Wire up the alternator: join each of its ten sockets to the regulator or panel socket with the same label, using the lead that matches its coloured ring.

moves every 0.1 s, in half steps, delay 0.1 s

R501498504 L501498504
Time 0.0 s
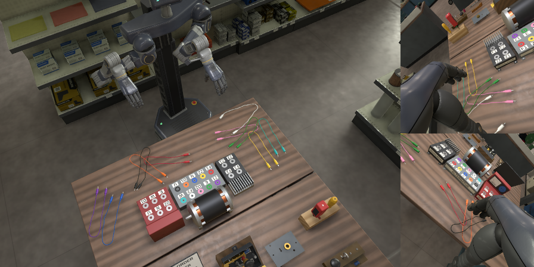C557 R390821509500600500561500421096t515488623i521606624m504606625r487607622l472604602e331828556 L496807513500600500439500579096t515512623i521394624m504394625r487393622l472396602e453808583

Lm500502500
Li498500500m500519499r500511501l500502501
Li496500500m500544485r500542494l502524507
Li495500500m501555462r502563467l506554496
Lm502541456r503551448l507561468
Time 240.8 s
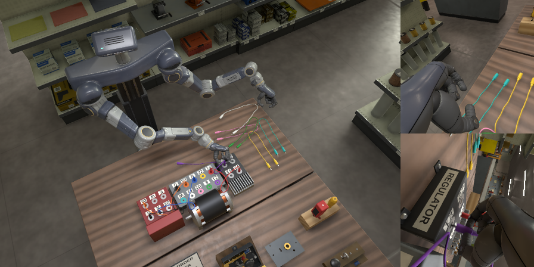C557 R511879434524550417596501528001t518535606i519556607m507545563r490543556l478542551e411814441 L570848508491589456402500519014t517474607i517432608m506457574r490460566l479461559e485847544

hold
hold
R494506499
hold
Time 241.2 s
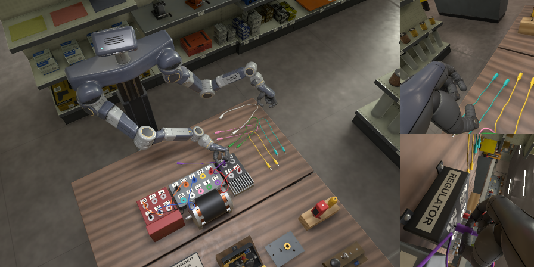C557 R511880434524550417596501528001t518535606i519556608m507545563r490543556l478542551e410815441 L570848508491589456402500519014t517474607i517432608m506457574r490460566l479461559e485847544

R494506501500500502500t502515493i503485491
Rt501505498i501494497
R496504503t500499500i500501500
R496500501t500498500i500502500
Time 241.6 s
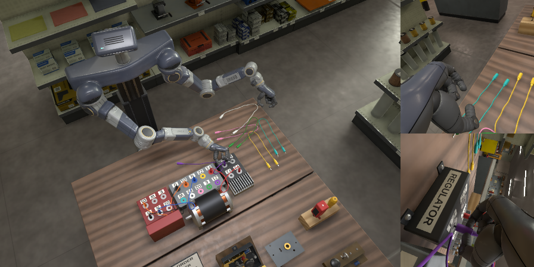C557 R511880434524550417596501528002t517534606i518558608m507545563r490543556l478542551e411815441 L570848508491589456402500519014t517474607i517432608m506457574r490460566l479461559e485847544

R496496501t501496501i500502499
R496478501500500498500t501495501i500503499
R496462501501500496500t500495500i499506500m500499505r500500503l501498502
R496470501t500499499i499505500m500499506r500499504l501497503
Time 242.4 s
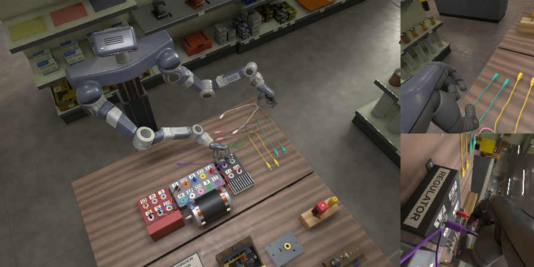C557 R510875434524550417596500528010t518530607i518565607m507544572r490541563l478539557e410812438 L570848508491589456402500519014t517474607i517432608m506457574r490460566l479461559e485847544

Rm499500502r500500502l501500502
Rt500505500i501496501r500499502l501500503
R498500498
Ri501495500l500500501
Ri500494500
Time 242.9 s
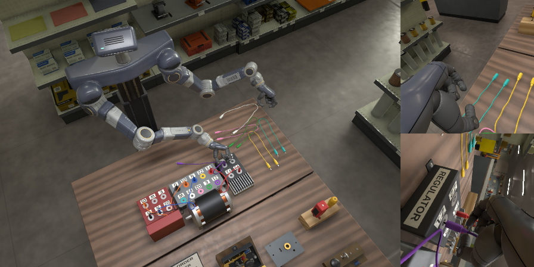C557 R511875434524550417596500528004t518534607i518562608m506544574r490540566l479539560e410812438 L570848508491589456402500519014t517474607i517432608m506457574r490460566l479461559e485847544

Ri500495500
R496500501t500501500i500495500
Rt500502500i501494500
Rt500503500
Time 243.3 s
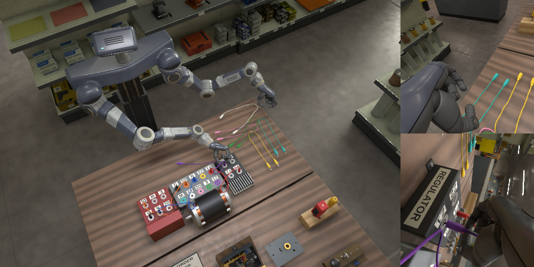C557 R511876434524550417596500528000t518535607i519556608m506544574r490540566l478539560e410813438 L570848508491589456402500519014t517474607i517432608m506457574r490460566l479461559e485847544

Rt500499499i500499499
Rt501508495i502492494m500500499r500500499l501500499
R498502500t502516490i503485489m501500497r500500497l501500497
Rt503521487i504481486
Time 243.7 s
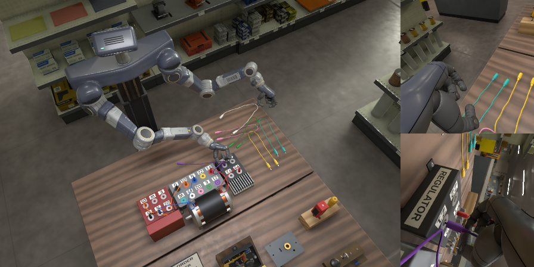C557 R511876434524550417596500528000t518536606i521553608m506544573r490540565l479539559e410813438 L570848508491589456402500519014t517474607i517432608m506457574r490460566l479461559e485847544

R494506503t502519488m500500497r500500497l501500497
R492510501m500500497r500500497l501500497
R492514501i504482488m500500497e503502506
R492518499m500500497r500500497l500500498
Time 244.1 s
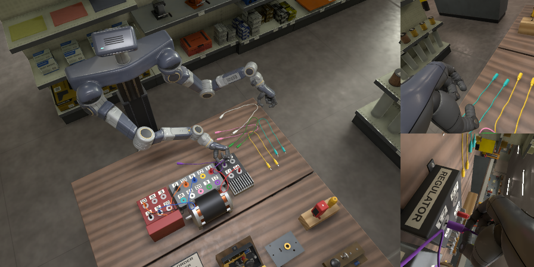C557 R510876434525550417596500528000t517538604i519553607m506544569r490540561l479539555e410813439 L570848508491589456402500519014t517474607i517432608m506457574r490460566l479461559e485847544

R492520499m500500497r500501497l500500498
R492524499
R490528499m500500497r500501498l500501498
R488526502
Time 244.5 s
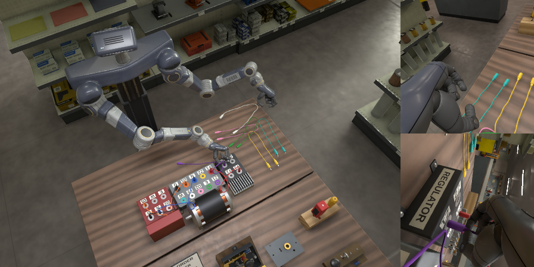C557 R511878433525550417596499528000t517539604i519554607m507544566r490541558l479539553e410814439 L570848508491589456402500519014t517474607i517432608m506457574r490460566l479461559e486847544

R486528502
Rt504513495i505481485m500501498r499501499l500501499
R491522511
hold
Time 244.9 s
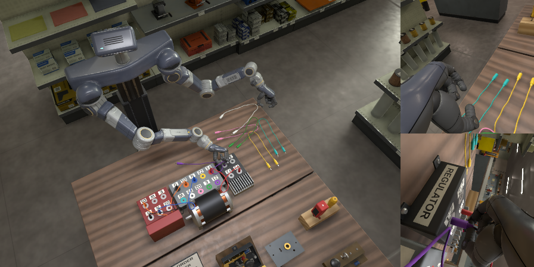C557 R510878432524550417596499527000t517544600i519553609m507545563r490541557l478540551e410814439 L570848507491589456402500519014t517474607i517432608m506457574r490460566l479461559e486847544

Rr500502499l500501499
Rr500501499l500501500 Lt500498500i500502500
R493512507t503508497i504485488m500500501r500501501l500500501 L485500492t500498499i500502499
R494500503t502497502i501498495m500500502r500499502l500499503 L467500482t500499500i500501500
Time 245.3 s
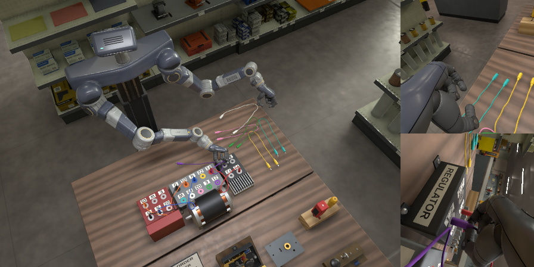C557 R510879432524550417596499527000t517543601i519553609m507545563r490543556l478542551e409814439 L570848507491589456402500519013t517473607i517433608m506457574r490460566l479461559e485848544

R494494501t501489504i499511499m500499506r500498506l501498506 L445504469500504500500t500498499i500503499
R494492501t500484505i498515500m500499510l501499504 L424504460500512500500t500494498i501506498m500500497r500500497l500500498
R496488503t499487503i498515500m500499510 L406504451500522500500t500500501i500500501m500499500r500501500l500500501
R496488501t499492501i499508500m499500509r500500502l500500502 L395506446500530500500t500502501i500498501m500500501r500500501l500500501e454524490
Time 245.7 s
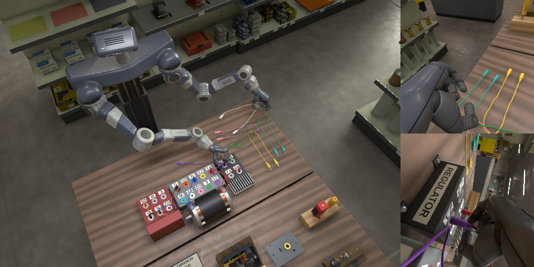C557 R510878432524551417596500528009t517531606i518565608m507544570r490541562l478540556e409813437 L557849500489589456403500525007t517469605i518437606m506457572r490460564l479461559e476854541

R498490502t500497500i500501500m499501506r500500502 L393510442500534500500l500500501
R501490506r500500502 L393510440498536502500m500500501
R503490508r500500502l500500502 L392510438498538502500
R503490510m500500501r500500502 L393508440500536500500
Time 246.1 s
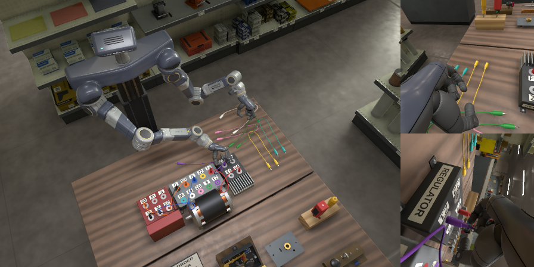C557 R510876433524550417596500528015t517526606i517569608m506544577r490541564l478540558e409812438 L533852488478589460413500548011t517472606i518434608m506457574r490460566l478461560e466859537

R498482514i500499500l501500501 L393508440500536500500
R493470519m500500498 L393508440500536502500
R487448526m500500498e500468486 L393508440500536502500
R482424531504500499500m500500498e501452478 L391510441500536500500
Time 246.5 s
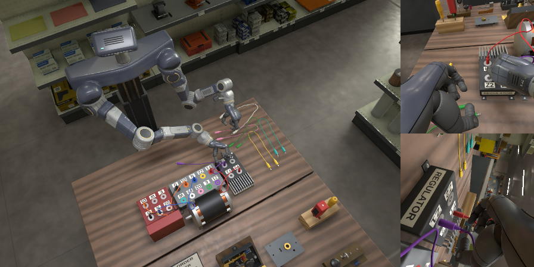C557 R509869437525550417596500528015t517526606i517568608m506544576r490541565l479540559e410808436 L507854473467589469431500572012t517472606i518434608m506457574r490460566l478461560e457862533

R461412522506500501500m500500498 L393510440500536500500
R434410507506500503500 L393508440500534502500
R417424498510496503500 L384512434500538502500i499496502
R409442499512494502500e438460434 L374526425503542504500i499494502
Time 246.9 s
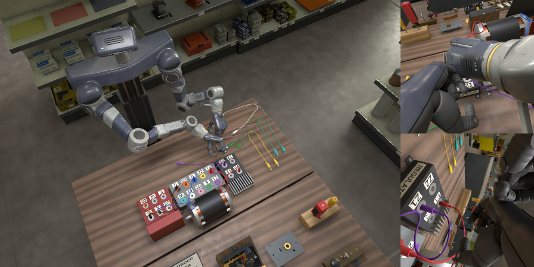C557 R498855433522553418596501526015t517526606i517568608m506544574r490541565l479540559e400799421 L489854464464589474446503584009t517472606i518438607m506457574r490460566l478461560e448864531

R403462497514496502500e429466439 L376544420505546503500i499493502
R393494473509498505500e413484442 L396548434504544501500i499493501
R395502454505500505500e404484447 L416572449506542501500
R394502436505502505500e388484451 L438594462506538499500i500500499
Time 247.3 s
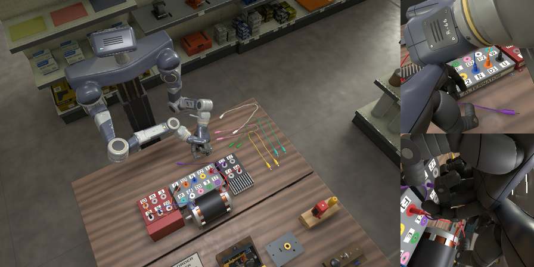C557 R477849427525561424595499530015t517526606i517568608m506544574r490541566l479540559e380793407 L464864450456589486473502596013t517472606i517432608m506456574r490460566l478461560e439864530

R394500432506500503500e375478461 L458602476504536499500i500502499
R394498432508500503500e371472470 L474600486502536500500
R394500432508500503500e367470484 L485582492500530500500i500502500
R396504434509498505500 L492560497500522498500
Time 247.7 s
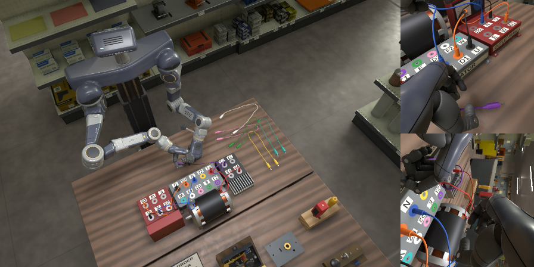C557 R454849412524565428595499531015t517526606i517568608m506544574r490541566l479540559e351788401 L456885445454589500500500600012t517472606i517433608m506456574r490460566l478461560e439864531

R405508439506498503500 L496534499500512498500
R414516445506498503500
R438528462506496503500 L500500502
R469538482505496503500 L501498504498500500500
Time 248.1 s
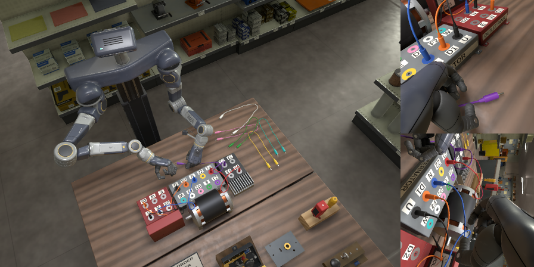C557 R434852399524570432595500533015t517526606i517568608m506544574r490541566l479540559e328784404 L455892445455589504508500600012t517472606i517434608m506456574r490460566l478461560e441864531

R491530495502498502500
R498512500 L502500502
hold
hold
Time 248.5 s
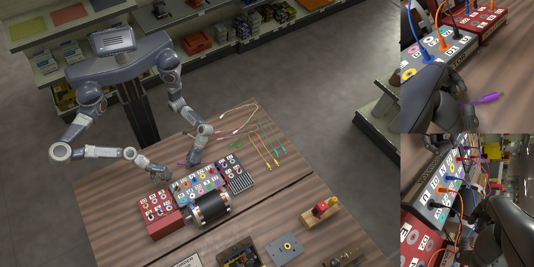C557 R432857398524571434594500534015t517526606i517568608m506544574r490541566l479540559e326787405 L456892445455589503508500600012t517472606i517434608m506456574r490460566l478461560e440864531

hold
hold
R502500502
R504500501
hold
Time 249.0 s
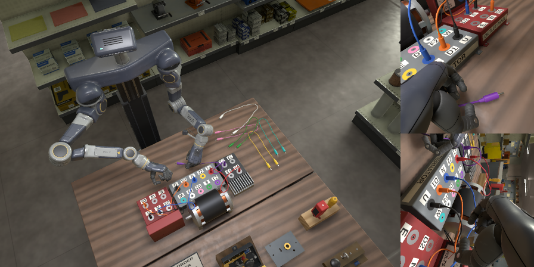C557 R432857398524571434594500534015t517526606i517568608m506544574r490541566l479540559e327787404 L455892445455589503508500600012t517472606i517434608m506456574r490460566l478461560e440864531

hold
hold
L463502507500502500500i500501500
L433508509500506500500t500497499i501504499m500500499r500500499l501500499
L449520507t500499500i500501500m499500500r500501500l501500500
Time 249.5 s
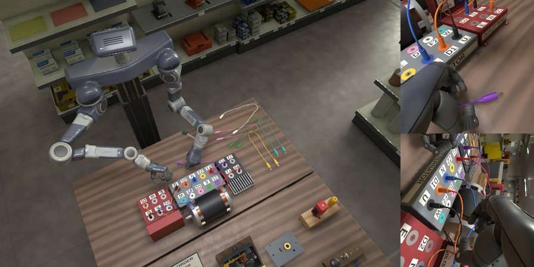C557 R432857398524571434594500534015t517526606i517568608m506544574r490541566l479540559e327787404 L448893446455589504510500599011t517472606i518435608m506456574r490460566l479461560e434863531

L482528504t500496499i500504499m500500499r500500499l500500499
L500532502t500500501i500499500m500500501r500500501l500500501
L502528502t500498500i500504500
L500518502t500497501i500504501m500500501
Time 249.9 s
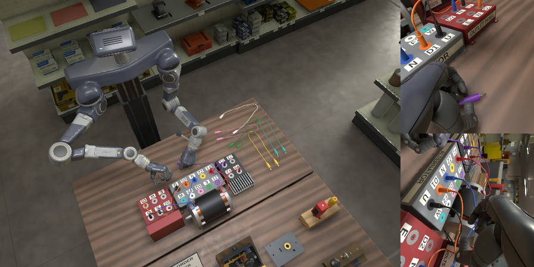C557 R432857398524571434594500534015t517526606i517568608m506544574r490541566l479540559e327787404 L446898446455589505511500599008t518470606i518436607m506457574r490460566l479461560e431863532

L498508502t500496500
Li501505500
Lt500497500i501505500
Lt500502500i500501500r500500499l500500499
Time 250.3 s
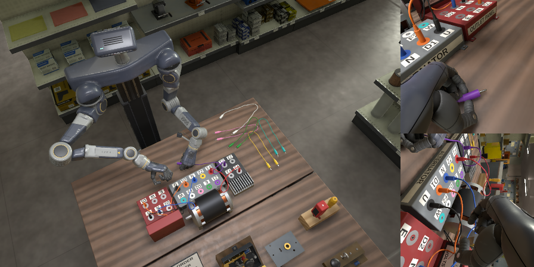C557 R432857398524571434594500534015t517526606i517568608m506544574r490541566l479540559e327787404 L446900446455589504511501599002t518467606i518441608m506457574r490460567l479461560e431863532

Lt500496498i501505497m500500498r500500498l500500498
Lt501491495i502510494m500500497r500500497l501500497
Lt501487494i502512493m500500497r500500497
Lm500500497r500500497l501499497
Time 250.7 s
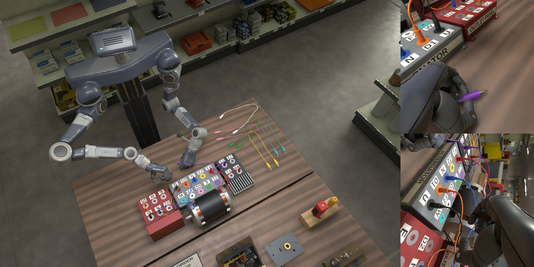C557 R432857398524571434594500534015t517526606i517568608m506544574r490541566l479540559e327787404 L446900446455589505511500599001t518466605i519443607m506457572r490460564l479461557e431863532

L500496502i502511494m500500497r500500497
L504482501m500500497r500500497l500500498
L506462497500502500500t501490495i502510495m500500497r500500497l500500498
L507442495499512496500t500494497i500507497m500500497l500500498
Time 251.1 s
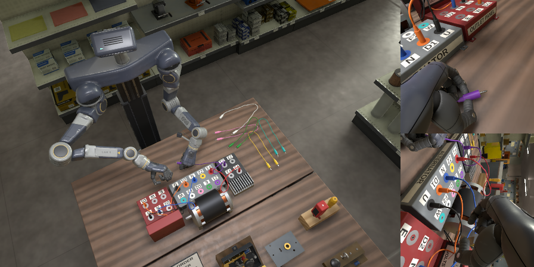C557 R432857398524571434594500534015t517526606i517568608m506544574r490541566l479540559e327787404 L447897446455589505511500599000t518465606i520443607m506457569r490460561l479460555e433863532

L511422492499524492500t501495498i500506498m500500497r500499497l500499498
L513400490496534486500m500500497l500499498e635494483
L513386490493540479500t501494497l500499498e656478472
L515382492490540471500t500492497i501508496m500499498r500499498
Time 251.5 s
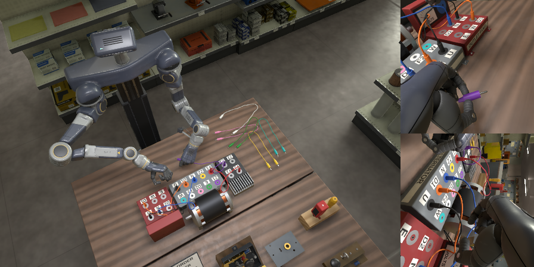C557 R432857398524571434594500534015t517526606i517568608m506544574r490541566l479540559e327787404 L450876444468594512534500594001t518466606i519443608m506457564r490459558l478459552e459862528

L514382488483538468500t501491496i502509495l500499499
L526386480479534467500t501490495i502510494m500499499r499499499
L541398472477530465500t502488494i502511494m500499499r499498499
L561420459473524463500t502487493i501512493
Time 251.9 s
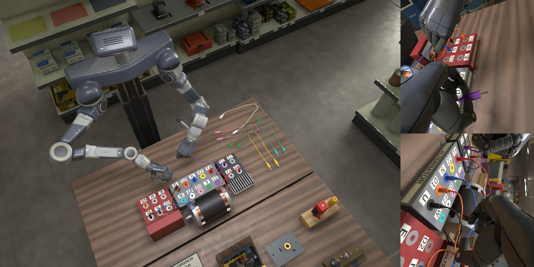C557 R432857398524571434594500534015t517526606i517568608m506544574r490541566l479540559e327787404 L455854440492600505555501583001t517466606i520443608m506455563r490458556l478458551e483850515

L578446451470520462500
L589472445468518462500
L593490443464516463500e521484509
L595498442462512463500e510494517
